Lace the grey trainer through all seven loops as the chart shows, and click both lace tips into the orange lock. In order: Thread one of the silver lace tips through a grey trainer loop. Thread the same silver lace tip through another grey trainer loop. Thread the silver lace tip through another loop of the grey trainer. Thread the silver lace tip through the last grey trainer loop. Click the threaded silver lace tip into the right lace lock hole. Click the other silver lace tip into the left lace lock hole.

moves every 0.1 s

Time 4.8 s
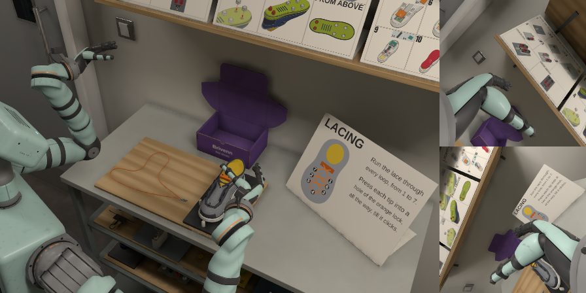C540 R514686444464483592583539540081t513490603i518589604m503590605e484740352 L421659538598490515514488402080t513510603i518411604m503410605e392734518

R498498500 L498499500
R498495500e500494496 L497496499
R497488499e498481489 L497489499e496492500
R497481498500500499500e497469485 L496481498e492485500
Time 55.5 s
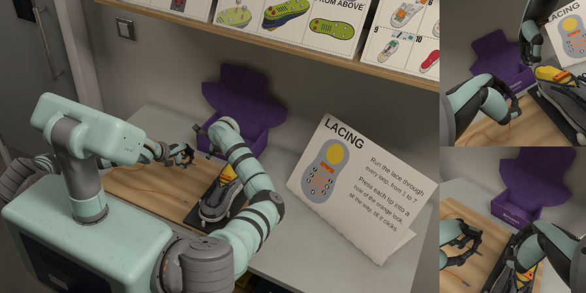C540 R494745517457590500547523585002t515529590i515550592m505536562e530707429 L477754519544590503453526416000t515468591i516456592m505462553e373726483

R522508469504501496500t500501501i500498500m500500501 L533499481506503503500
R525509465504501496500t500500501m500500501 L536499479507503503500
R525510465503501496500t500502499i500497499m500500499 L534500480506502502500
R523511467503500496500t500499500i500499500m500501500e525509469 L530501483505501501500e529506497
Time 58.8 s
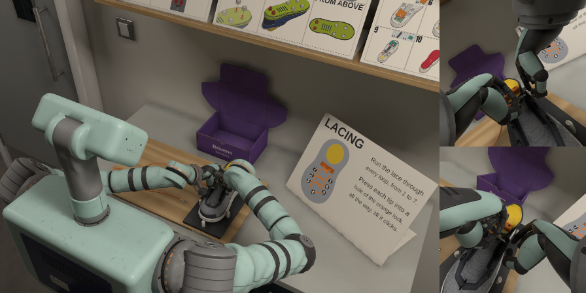C540 R509761497465593508550511586005t515527590i515552591m505536562e546720406 L501760503540591511448532421000t515468591i516456592m505462553e397736476

L502498497
R499498500 L504499497
L506499495
L507499494
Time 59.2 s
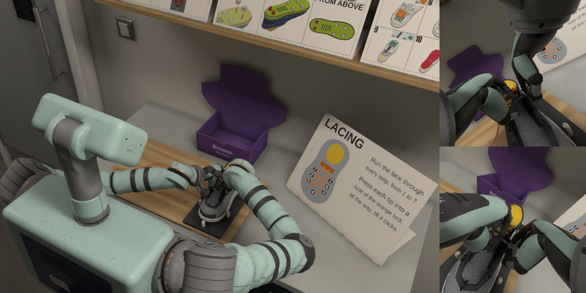C540 R508761497465593508550511586005t515527590i515552591m505536562e546720407 L503760502540591511448532421000t515468591i516456592m505462553e399736476

R499499499 L507499495
L505499496
R499498499
R499498499 L500498498
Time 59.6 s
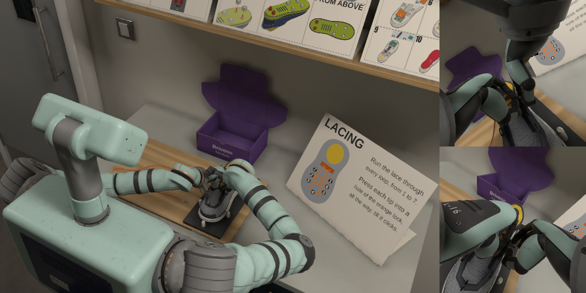C540 R508761497465593508550511586005t515527590i515552591m505536562e546720407 L505761501540591511448532421000t515468591i516456592m505462553e401736475

hold
Lt502489493i502510493
Rt500504500i500498500 Lt502488492i502511492
Rt500506500i501496500
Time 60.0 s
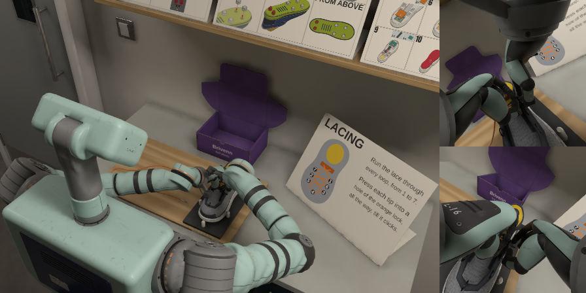C540 R508761497465593508550511586004t515527591i515552591m505536562e546720407 L505760500540591511448532421000t515468591i516456592m505462553e401736475

Ri501496501
Ri501495500 Lt502488493
Rt500502500i500495500
Rt500502500i500495500
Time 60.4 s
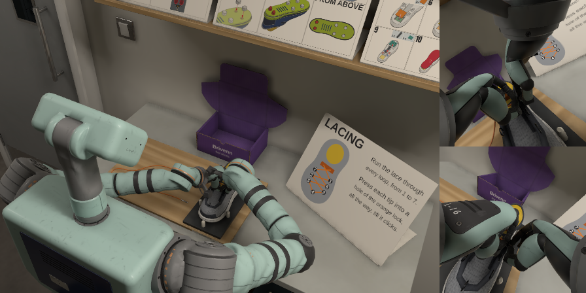C540 R508761497465593508550511586000t515532591i516547592m505536562e546720407 L505760501540591511448532421000t515468591i516456592m505462553e401736475

Rt500498500i500499500
Rt500501498i500498498
Rt500503497i501496496m500500498
Rt500505497i501494496m500500497
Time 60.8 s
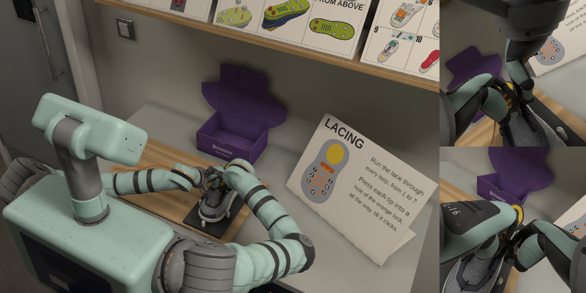C540 R508761497465593508550511586000t515533590i516546591m505536562e546720407 L505760500540591511448532421000t515468591i516456592m505462553e401736475

hold
Ri501495498m500500497
Rt501504499
Rm500500497
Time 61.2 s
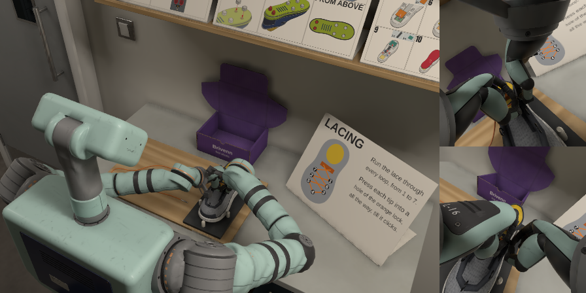C540 R508761497465593508550511586000t514533589i516545591m505537558e546720407 L505760500540591511448532421000t515468591i516456592m505462553e401736475

hold
Rt501504498m500500497 Lt502491495i501509495
Lt500497498i500503498
Lt500501500i500499500
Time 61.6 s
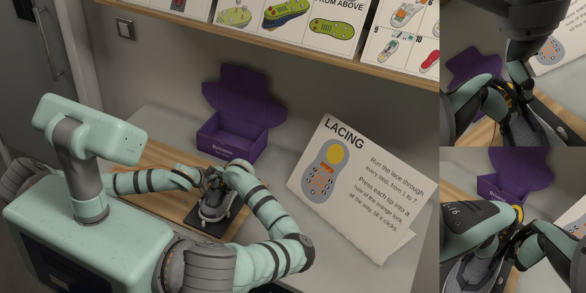C540 R508761497465593508550511586000t515534590i516545591m505537555e546720407 L505760501540591511448532421000t515468591i517456592m505462553e401736475

Ri501494497m500501498 Lt500502500i500498500
Lt500502500i500497500
Lt500503500i500497500
Lt500504500i499495500
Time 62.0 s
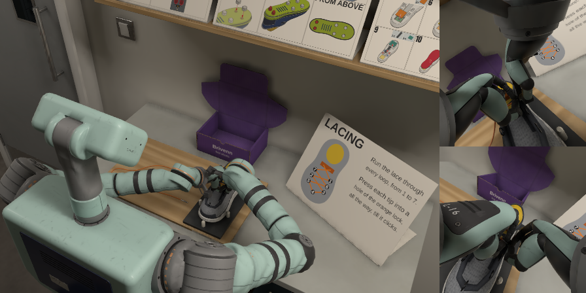C540 R508761497465593508550511586000t515533590i516545591m505538553e546720407 L505761500540591511448532421000t515470591i516454591m505462553e401736475

Lt500502500i499494501
Lt500501500
Li499496501
Li500498500m500501503
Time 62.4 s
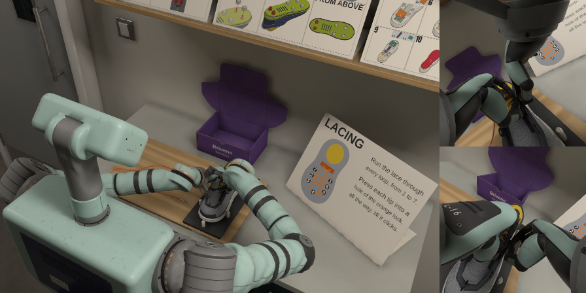C540 R508761497465593508550511586000t515533590i516545591m505538553e546720407 L505760500540591511448532421004t515472591i515449592m505462553e401736475

R502499497 L499497500i500500499m500501506
R505499495 L498494500m500501506
R508499494 L498492500i500501500m500500505
R509498493499500498500 L498491499m500500504
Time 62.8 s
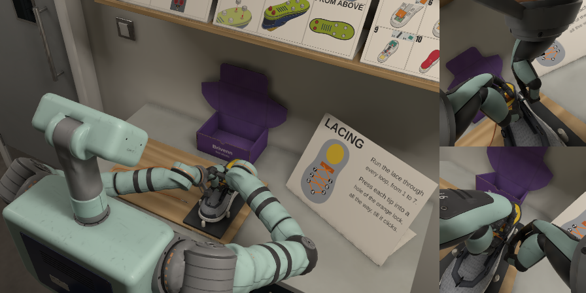C540 R510762496465593508550511586000t515533590i516545591m505538553e547720405 L505759500540591511448532421003t515472591i515448591m505464559e401736475

R510496492497500494500 L499489499
R511494493494500491500 L500489500e502495505
R512489495493500493500 L504489499498499498500e505495504
R514482497493500496500 L507489497496499496500
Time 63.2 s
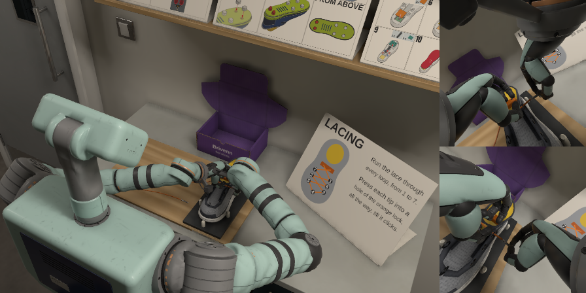C540 R516759493475597502551512585000t515533590i516544591m505538553e550716406 L506755500541591510448532420003t515472591i515449592m505464562e402735477

R514478498493500498500 L512487495493499493500
R513476499493500499500 L515487494491498491500
R510480499495500499500 L516487494490498490500
R507485499496500500500 L515488495490498489500
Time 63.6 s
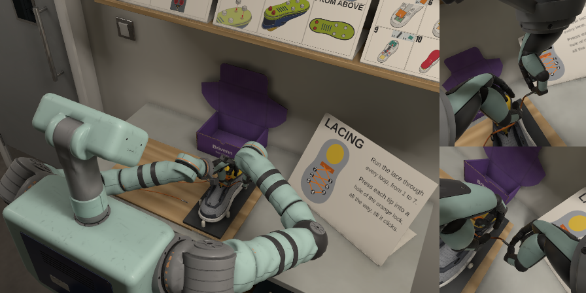C540 R522751493477597493551518584000t515533590i516544591m505538553e552709408 L512750499550587501453528416003t515472591i515449592m505464562e406735475

R503491500 L513490496491498490500
R500496500 L510492496493499493500
L504495498497499496500
hold
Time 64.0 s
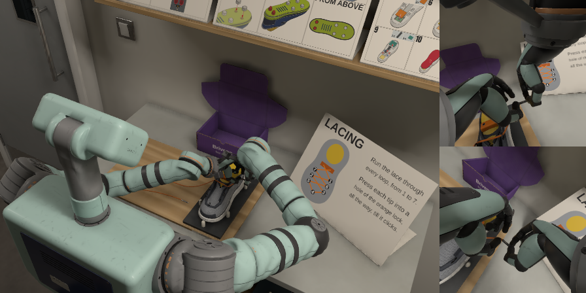C540 R523749493477597490551521583000t515533590i516544591m505538553e552707409 L518746497561579493459523412003t515472591i515449592m505464562e409736473

hold
hold
Rt502506497i501496498
hold
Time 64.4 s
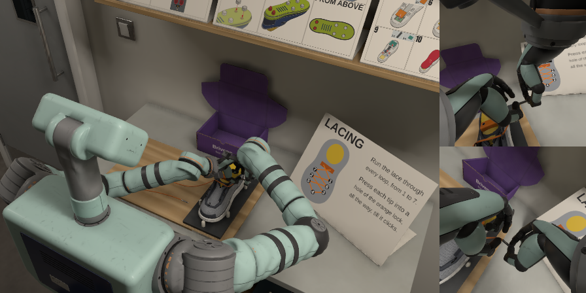C540 R523749493477597490551521583000t515533590i516544591m505538553e552708409 L518746497561579493459524412003t515472591i515449592m505464562e409736473

hold
L501500498501502502500
L503502497503504504500
L505503496504505506500
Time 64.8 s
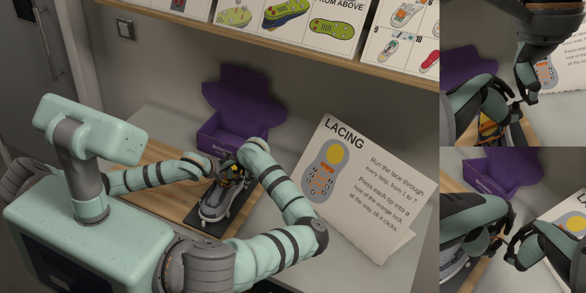C540 R523749493477597490551521583000t515533590i516545591m505538553e552708409 L518747496558581493456524414003t515472591i515449592m505464562e410735474

L505504496504505506500
L504503497503504505500
L502501498502503504500
hold
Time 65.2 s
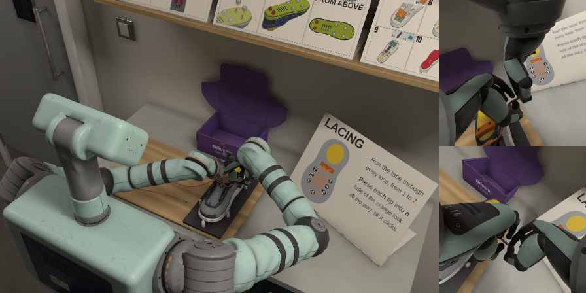C540 R523749493477597490551521583000t515533590i516545591m505538553e552708409 L520749495551586493448524418003t515472591i515449592m505464562e413732476

hold
hold
Lt500495500i500505500
hold
Li500505500
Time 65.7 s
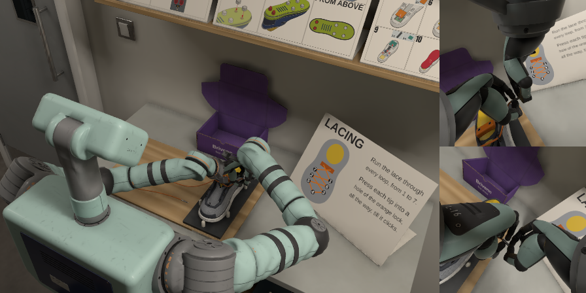C540 R523749493477597490551521583000t515533590i516545591m505538553e552708409 L520749495551586493448524418000t515469591i515452592m505464562e413732476

Lt500496500i501505500
Lt500499498i500502498
Lt501495496i501506496m500500498
Lt502491493i502509493m500500497
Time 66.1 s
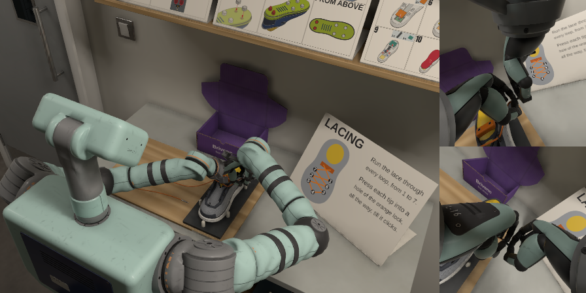C540 R523749493477597490551521583000t516533590i516545591m505538553e552708409 L520749495551586493448524418000t515467590i516455591m506464561e413732476

Li502509494
Rt500503499i500498499 Lt501490495i502509495m500500497
Rt500499500i500499500
Ri500501500 Lm500500497
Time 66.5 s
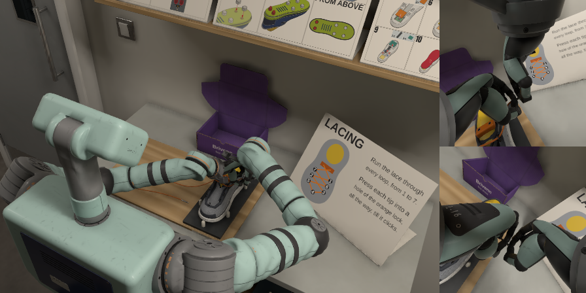C540 R523749493477597490551521583000t515533590i516545592m505538553e552707409 L520749495551586493448524418000t515467590i516456591m506463558e413732476

Rt500498500i500502500 Li502510494
Rt500497500i500503500
Rt500497500i500503500 Lt502490494m500500498
Rt500497500i500503500
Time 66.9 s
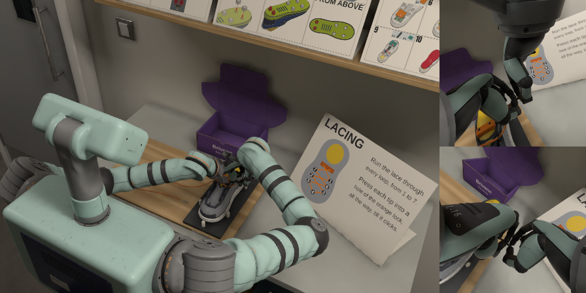C540 R523749493477597490551521583000t515530590i516548592m505538553e552708409 L520749495551586493448524418000t515467590i516456591m506463555e413732476

hold
Ri500502500m500500501 Lm500499498
Ri499502500m500499505
Rm500500505
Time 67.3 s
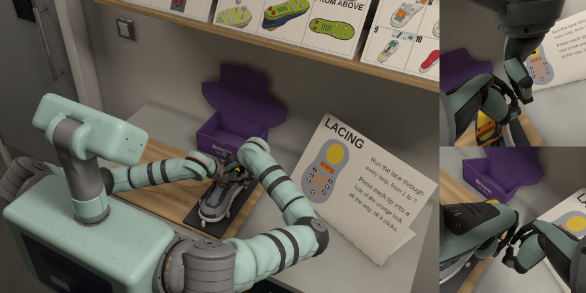C540 R523749493477597490551521583003t515528590i516550592m505537556e552708409 L520749495551586493448524418000t515467590i516456591m506463553e413732476

Rt499500500m500500505
Rm500500505
hold
hold
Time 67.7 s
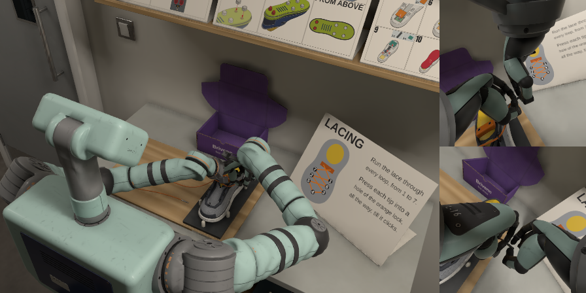C540 R523749493477597490551521583003t514528590i515551592m505537561e552708409 L520749495551586493448524418000t515467590i516456591m506462553e413732476

R503496497 L499497499498501497500
R507494494 L498495498495502493500e491499504
R509494493 L497494499493503490500
R512494493 L496493500492503488500
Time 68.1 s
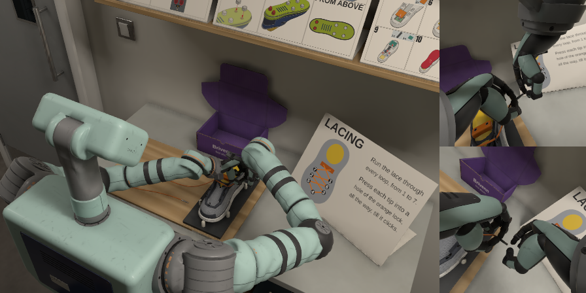C540 R527747490477597491551521583003t514528590i515551592m505537562e554707407 L520748495560578485448523418000t515467590i516456591m506462553e409732477

R514495495501499501500 L496493499491503488500
R516496496503499504500 L496493499491503488500
R518497497504500506500 L497493499492503488500
R519499497504500507500 L497494499492503488500
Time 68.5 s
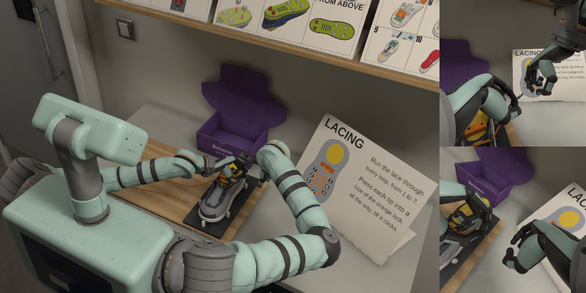C540 R534746489470595495549520585003t514528590i515551592m505537562e557707401 L519745494572564472449522417000t515467590i516456591m506462553e404734477

R517499497504500508500 L496493499491503488500
R513499498504500507500 L496492499491504488500
R509499499503500505500 L495493499492504488500
R505498499502499503500 L494493499492504488500
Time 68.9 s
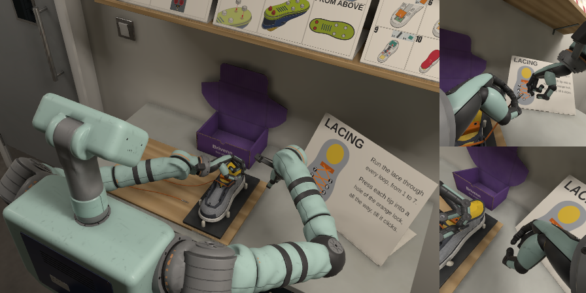C540 R540746489461592499547521586003t514528590i515551592m505537562e559708396 L518742494580545461448521417000t515467590i516456591m506462553e399734477

R502498499 L494492499492504488500
L494492499492504488500
L493493500492505488500
L492492499492505488500
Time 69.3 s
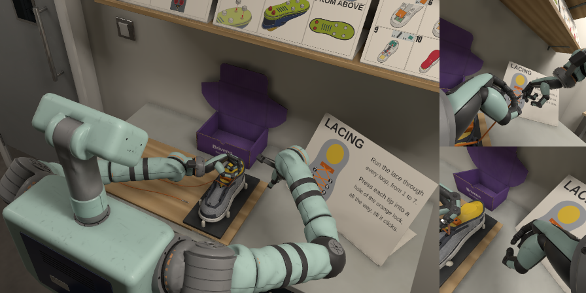C540 R540746489461592499546521586003t514528590i515551592m505537562e559709396 L516738493584525451446521418000t515467590i516456591m506462553e395730482

L492490499492505488500
L492488499492505489500
L492485498494505491500
L493482497495504492500
